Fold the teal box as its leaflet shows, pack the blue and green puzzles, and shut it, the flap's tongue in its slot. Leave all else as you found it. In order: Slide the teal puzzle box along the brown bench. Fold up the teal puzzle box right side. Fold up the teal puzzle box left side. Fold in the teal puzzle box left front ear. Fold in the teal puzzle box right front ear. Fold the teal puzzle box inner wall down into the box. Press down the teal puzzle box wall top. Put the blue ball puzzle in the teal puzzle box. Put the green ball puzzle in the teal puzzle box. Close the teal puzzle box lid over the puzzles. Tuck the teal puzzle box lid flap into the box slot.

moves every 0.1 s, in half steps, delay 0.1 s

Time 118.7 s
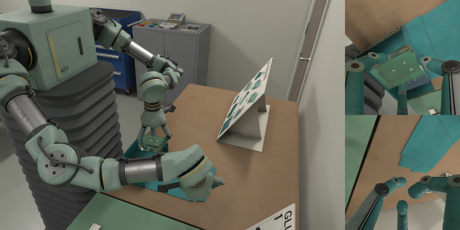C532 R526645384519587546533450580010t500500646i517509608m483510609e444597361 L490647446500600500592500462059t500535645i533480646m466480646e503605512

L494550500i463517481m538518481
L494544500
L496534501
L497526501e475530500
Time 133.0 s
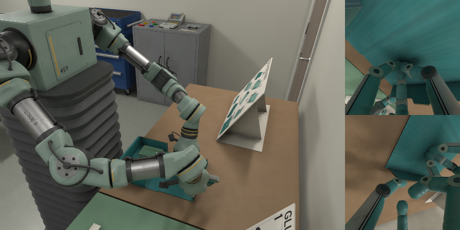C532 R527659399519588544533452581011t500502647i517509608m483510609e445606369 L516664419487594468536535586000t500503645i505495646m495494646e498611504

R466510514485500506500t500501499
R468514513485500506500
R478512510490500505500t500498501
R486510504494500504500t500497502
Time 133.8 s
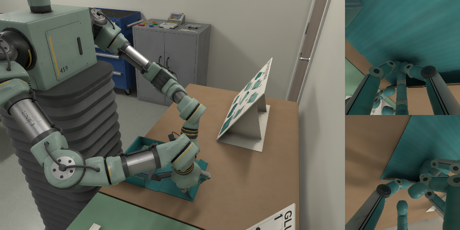C532 R520660402515592535535462585014t500506643i517509608m483510609e442607367 L516664419487594468536535586000t500503645i505494646m495494646e498611503

R509502490504500499500t500492505
R522498484509500497500t500491505
R534498480t500490505 Li467522469
R540502480t500491504 L496520501
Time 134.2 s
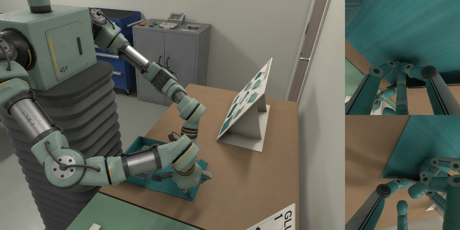C532 R521659402515592536535461585013t500505644i517509608m483510609e443606368 L516664419487594468536535586000t500503645i505494646m495494646e498611503

R539510483t500493503 L496502501
R534516480501500498500 L495484503
R517510466504500493500t500498501 L496474501
R498500447509500484500t500503499 L495460503
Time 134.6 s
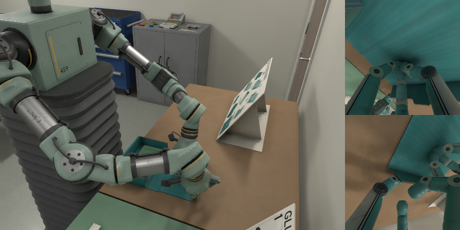C532 R528661398516591539535458584014t500494649i517509608m483510609e448604371 L516664419487594469536534587000t500503645i505495647m495495646e499610503

R483494436513500479500t500505498 L490428505498498499500i467521468
R474492432518500478500t500505498 L482404515497496501500
R463496446523498482500 L461404542493488502500
R453502464527498490500 L439428571489480503500e507500595
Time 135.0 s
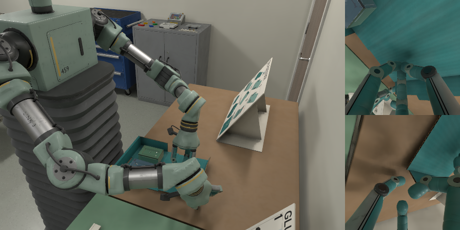C532 R528661391523587544531451581011t500498648i517509608m483510609e443606367 L515657419487594468536534587000t500503645i505495647m495495646e502606506

R442508490528500497500t500501499 L419456593486472504500e487524622
R440508510528500503500 L410472603484470505500
R453504516522500505500 L406480608481470506500t500477484i469519472m530519473
L406484608479470506500t500483489i476515480m524515481
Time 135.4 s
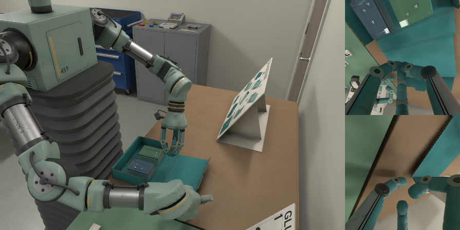C532 R521662385527578556528438573010t500500647i517509608m483510609e434610362 L506646430490592461525540588000t500503645i505495647m495495646e502608524

R490498505 L413492612468476508500t500489493i483511487m516510488
L422502617457482509500t500495497i491506494m508505495e382536687
L436510620447490508500t500499499i496503498m503502498e353520705
L447514617443496507500t500499499i496502498e344490700
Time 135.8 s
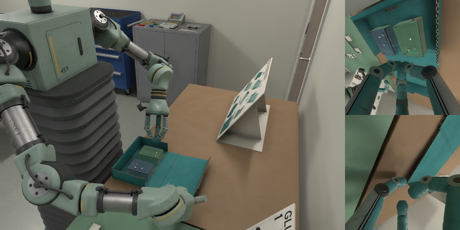C532 R517663387526574562529433568010t500500646i517509608m483510609e432611362 L490644449494583445508556583000t500505646i506495647m494495647e490613550

L467510588453500502500
L483506551
hold
hold
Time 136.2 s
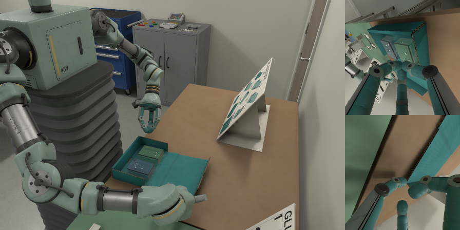C532 R516662387526574562529433569010t500500646i517509608m483510609e432611362 L483645465493565425505576565000t500506646i506495647m493495647e469611576

hold
hold
hold
hold
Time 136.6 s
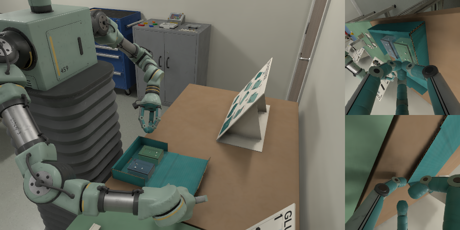C532 R517663387526574562529433568010t500500646i517509608m483510609e432611362 L483646465493564424505576564000t500506646i506495647m493495647e468611577

hold
hold
L498498499
hold
Lm505502498
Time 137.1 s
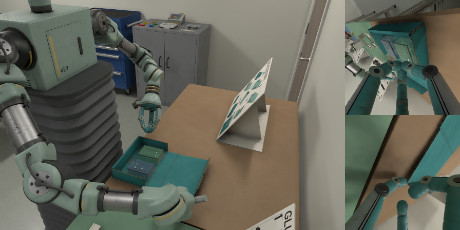C532 R517662387526574562529433569010t500500646i517509608m483510609e432611362 L483646465493564424505576564000t500506646i506495647m493495647e468611577

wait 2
Lt500497498
Lt500489497i497501499m501500501
Lt500477493i507493506m497498505
Lt500471489i505493506m488494508
Lt500469483i507494506m494498505
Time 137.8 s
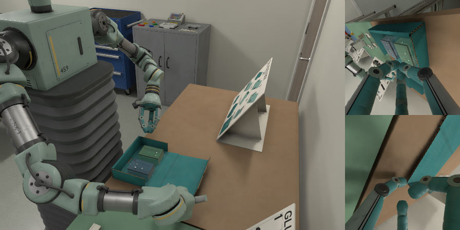C532 R517662387526574562529433569010t500500646i517509608m483510609e432611362 L483646465493564424505576564000t500500646i508491650m491491650e468611577

Lt500482489i500499502m497500503
Lt500491495i498501500m500502501
Lt500498499m501502500
Lt500503503i496505494m505503494
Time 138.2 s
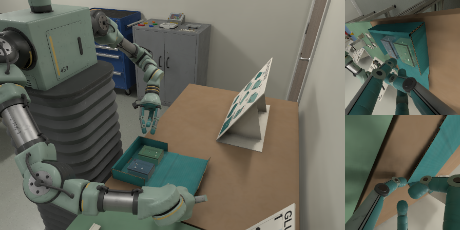C532 R517662387526574562529433569010t500500646i517509608m483510609e432611362 L483646465493564424505576564030t500470631i512487655m483490656e468611578

Lt500512508i498505480m505503480
Lt500525514i504503464m502501462
Lt500522511i509498463m494497463
Lt500517509i507495473m493495476
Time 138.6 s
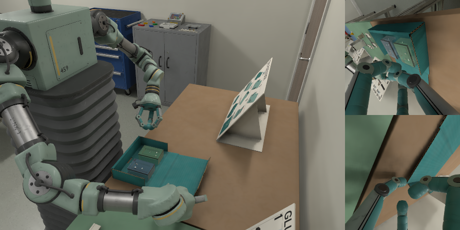C532 R517662387526574562529433569010t500500646i517509608m483510609e432611362 L483646465493564424505576564015t500480636i512494629m488495630e468611578

Lt500511506i501497485
Lt500508504i502499496m497498494
Lt500506502i501500499m498499496
R499498502 L496506499500498500500
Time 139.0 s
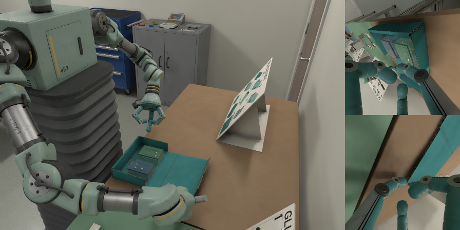C532 R517662387526574562529433569010t500500646i517509608m483510609e432611362 L483646465493564424505576564011t500497646i516491609m484491610e468611578

R500504506500498500500 L493530496500496500500
R503508511 L491548495500494500500
R506512515500496500500 L492548498
R506510513 L496538499
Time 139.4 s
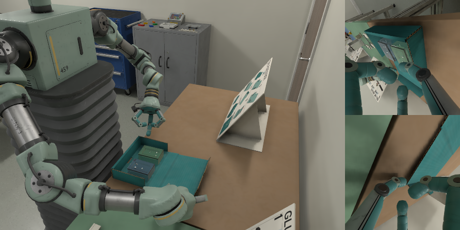C532 R517664388525574562528433569010t500500646i517509608m483510609e433611363 L483651464495564424504576564010t500500646i516491608m483490608e466613577

L497528501
L497520501
L499514504
L500508506
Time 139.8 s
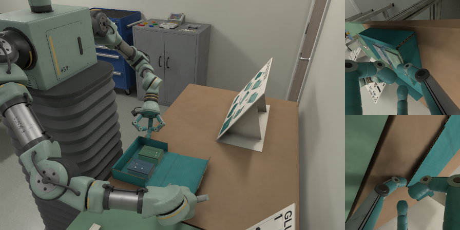C532 R518665389524574562528433569010t500500646i517509608m483510609e435611365 L483655465495564423504577564013t500495644i516491608m483490608e464615576

L501506509t500506504
R501498504 L503504511t500508505
R505498518 Lt500509505
R509498530 Lt500510506
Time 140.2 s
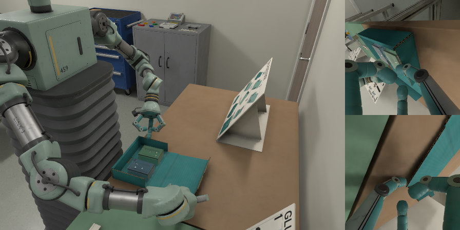C532 R518665389524574562528433569010t500500646i517509608m483510609e435611365 L483655466495564423504577564014t500494643i516491608m483490608e464614577

R511498537 Lt500511506
R510498535 L497502501t500512507
R506496525 L495502496t500513507
L494504494t500513507
